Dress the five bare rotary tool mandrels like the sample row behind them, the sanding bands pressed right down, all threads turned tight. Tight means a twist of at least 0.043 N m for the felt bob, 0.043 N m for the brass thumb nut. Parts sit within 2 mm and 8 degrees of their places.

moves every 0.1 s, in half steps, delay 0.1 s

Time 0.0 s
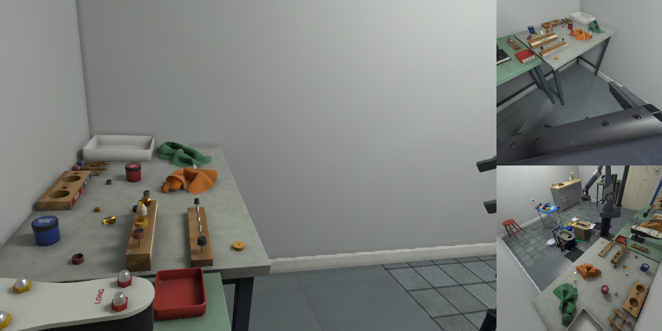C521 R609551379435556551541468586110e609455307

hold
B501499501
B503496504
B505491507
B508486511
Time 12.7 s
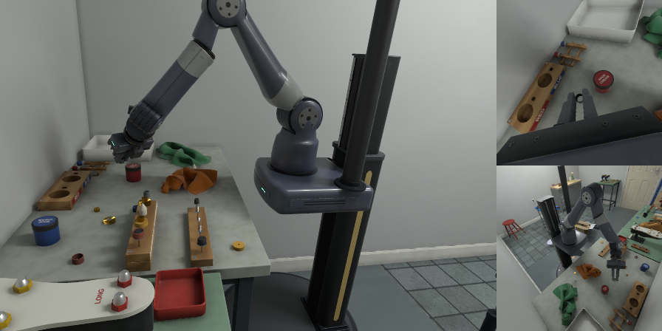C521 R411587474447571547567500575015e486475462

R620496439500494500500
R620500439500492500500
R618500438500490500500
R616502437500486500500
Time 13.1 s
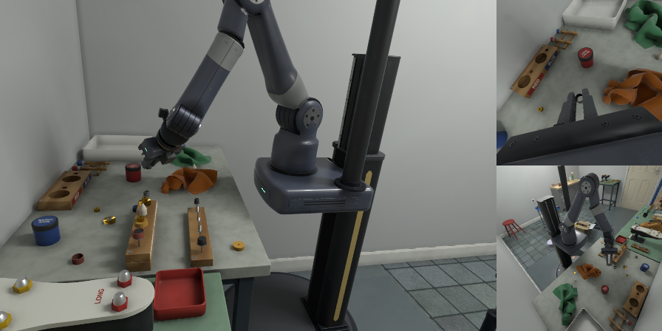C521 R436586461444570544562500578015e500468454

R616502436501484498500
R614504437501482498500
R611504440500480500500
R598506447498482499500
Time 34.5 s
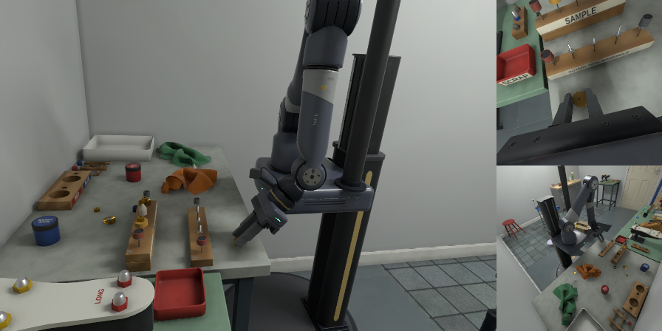C521 R500605407435575488482500598026e539477421

R478416495
R458418495500498500500
R440450496500500500500
R434488496500504500500
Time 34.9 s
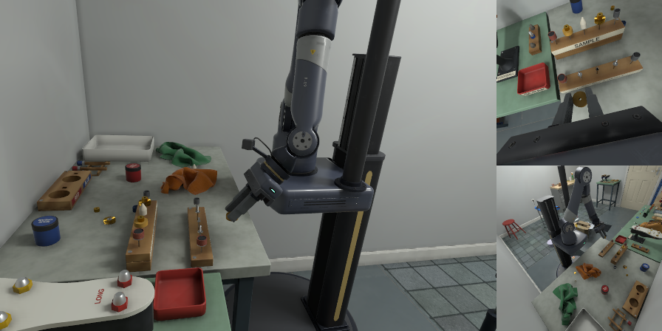C521 R491589407436576487479500598026e534464438

R454514494
R478522497
R494514498
hold
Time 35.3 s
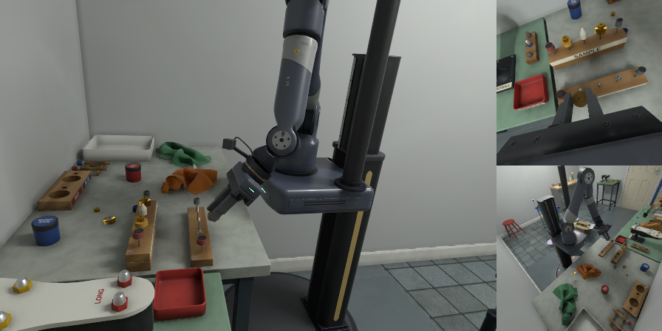C521 R484592406436576488481500598026e529467435

hold
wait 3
R493504496
R481506494
R475508492499500502500
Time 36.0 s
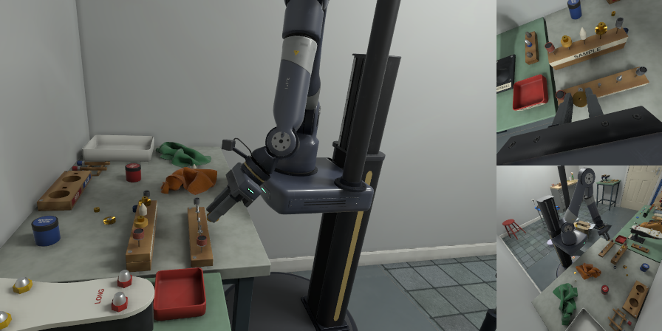C521 R482593406436576488481500598026e527467435

R475508492
R481510494
R489510496
R497512497
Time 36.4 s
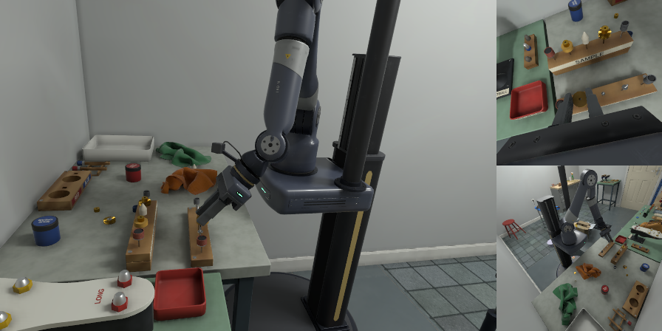C521 R477594405435575487481500598026e524469433

R501512498
R503510499
R503510499
hold
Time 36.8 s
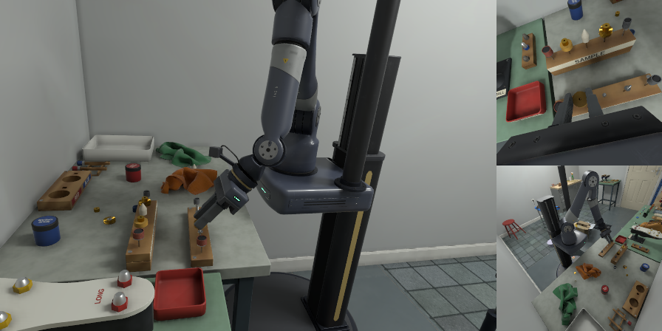C521 R476596405435575487481500598026e523471431

hold
hold
hold
R503506499
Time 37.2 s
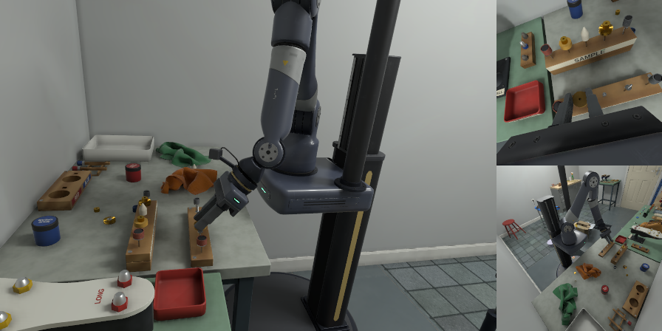C521 R476598405435575487481500598026e523472430

R503512499
R503514499
R503514499
hold
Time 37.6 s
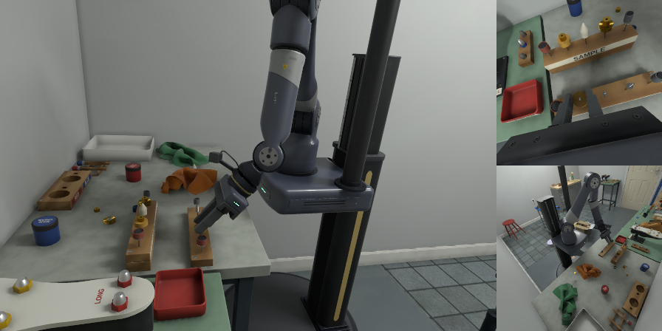C521 R477600405435575487481500598026e522474428

hold
R503500499
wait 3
R503500499500500500510
R503500499500500500509
hold
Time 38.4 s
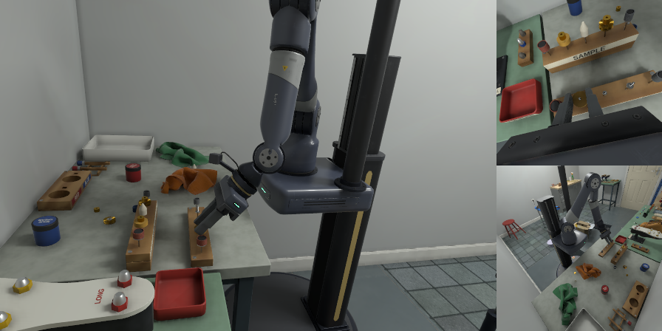C521 R477600405435575487481500598034e522474428

hold
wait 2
R501488498
R501472498
R493452502501502498500
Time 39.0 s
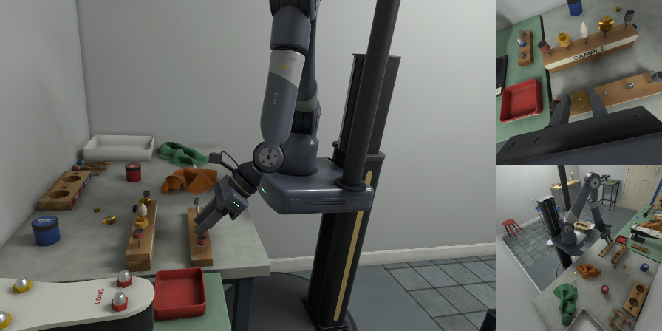C521 R476598405435575487481500598035e523471431

R477438507504504493510
R443442520506508487500
R413458532505512483500
R394476538504514480500
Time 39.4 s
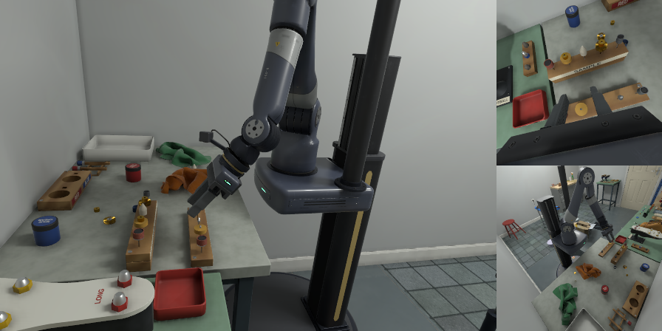C521 R467586408440580492485499599045e520463446

R387488540504516480500
R384498542502514482500
R387506540502512482500
R399512534502508482500
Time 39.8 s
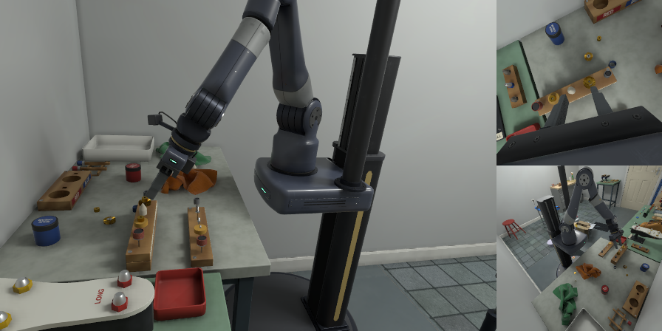C521 R441584417452588499496499600045e506466452

R415520526500502481500
R433526521500502485500
R442534518500504492500
R455544511500502494500
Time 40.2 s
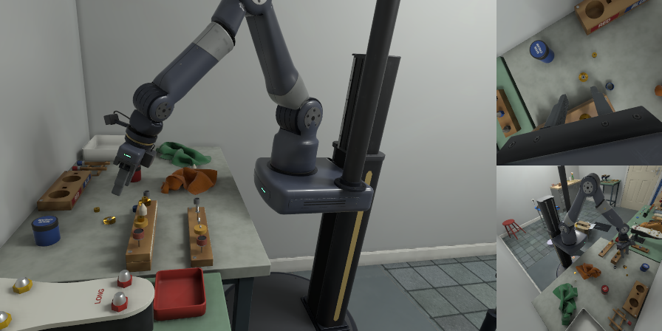C521 R423589424464593501500499600045e493473453

R468550509500500494500
R482544505499498496500
R494532500499498496500
R501516498
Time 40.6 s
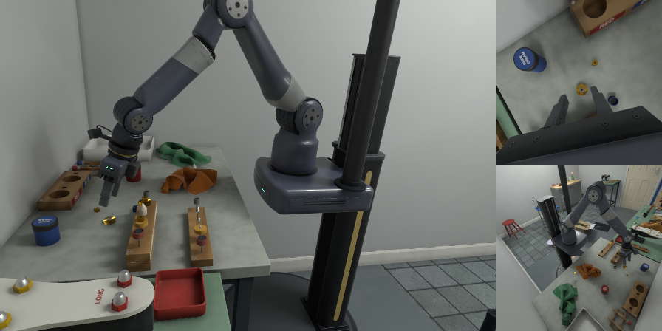C521 R416599426468595500500500600045e485480451

R503504499
hold
R503500499
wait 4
R501510498
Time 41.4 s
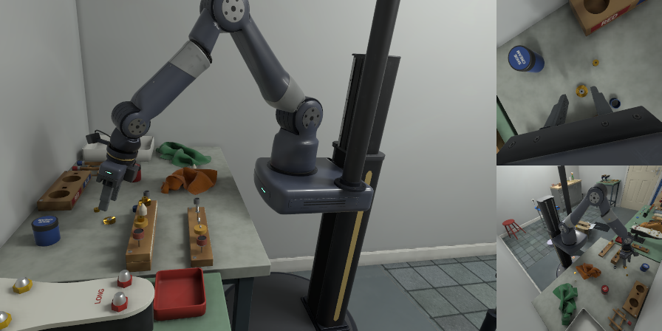C521 R416600426469595500500500600045e484480451

R498522499
R494532500
R494536500
R496536501
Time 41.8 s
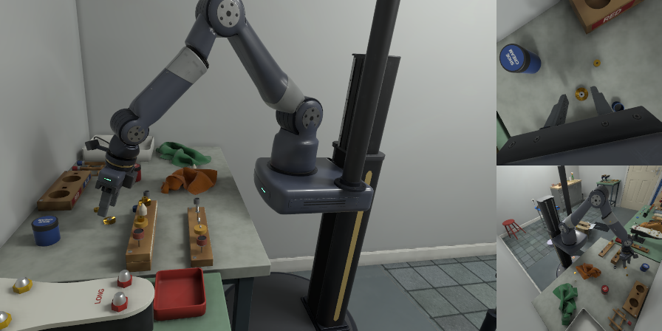C521 R415606426469595500500500600045e481485450

R498530499
R500524500
R501518498
R501510498
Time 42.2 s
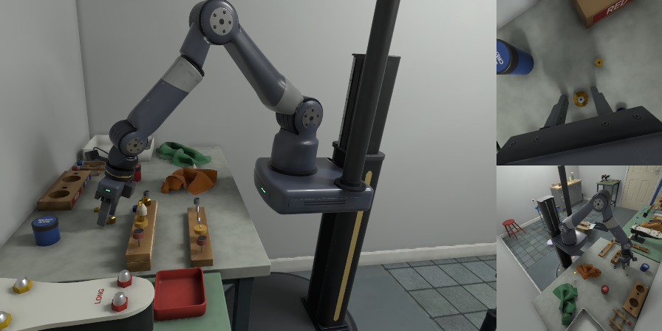C521 R414612426469595500500500600045e478488449

hold
hold
R503500499500500500476
hold
hold
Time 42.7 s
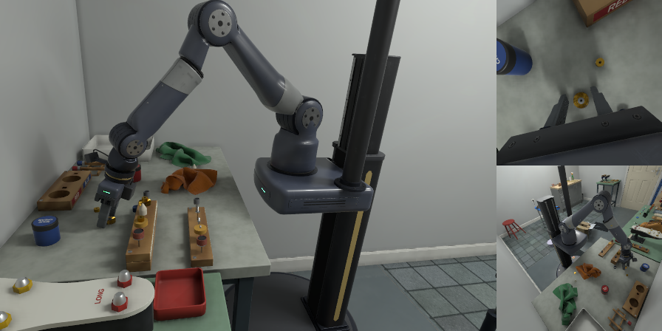C521 R414612426469595500500500600041e478489449

hold
hold
hold
R503496499
R503486499
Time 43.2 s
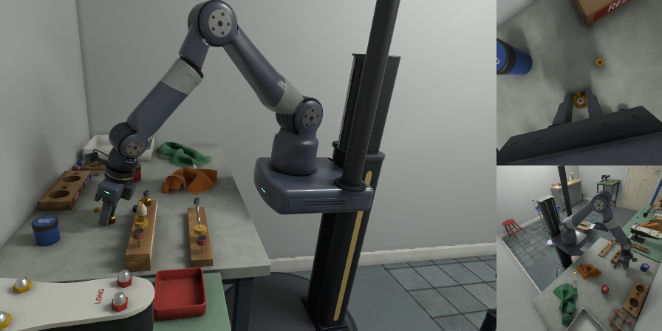C521 R414612426469595500500500600026e478488449

R503470499
R506448500500502500500
R513430500500508500500
R534416500500512500500
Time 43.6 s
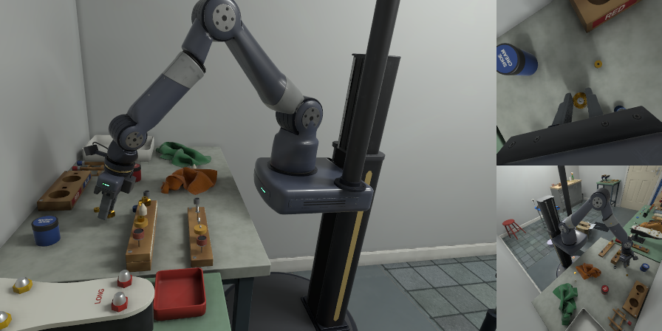C521 R414604426469595500501500600026e483482451

R558408501500514500500
R589424503502514501500
R612450503502516501500
R621474502500512500500
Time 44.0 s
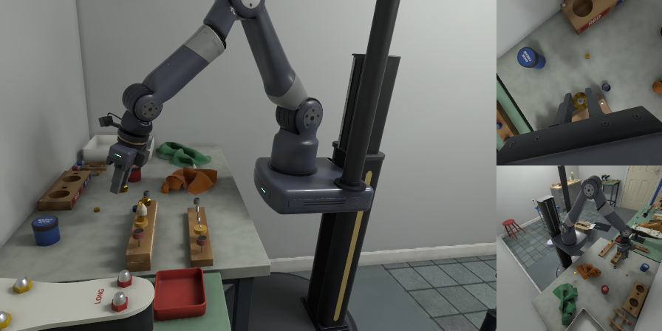C521 R426588426469595503510500600026e495471454

R627488502501508498500
R625500501501506498500
R619508501500506500500
R602512502500506500500
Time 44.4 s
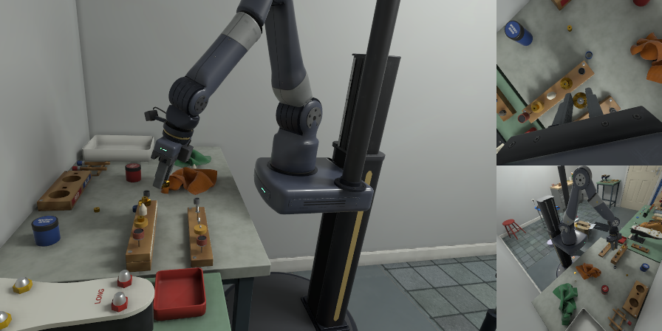C521 R456584427469595505518500598026e515460457

R585516501
R567526500501498498500
R557534499
R536532499
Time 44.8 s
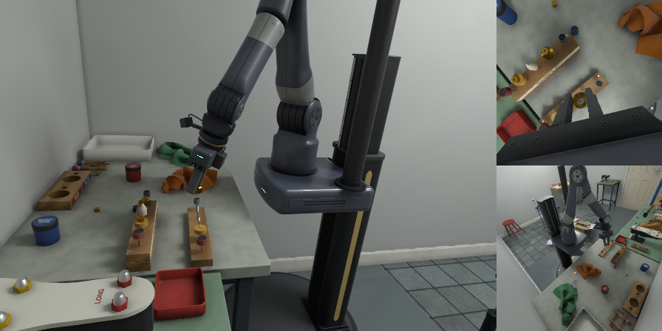C521 R473589427469595506519500598026e519460455

R517526499
R507518498500502500500
hold
R503500499
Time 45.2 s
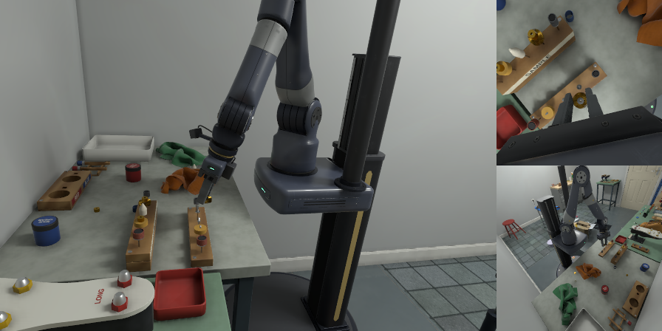C521 R476593427469595506520500598026e518461452

hold
hold
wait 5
R501502498
hold
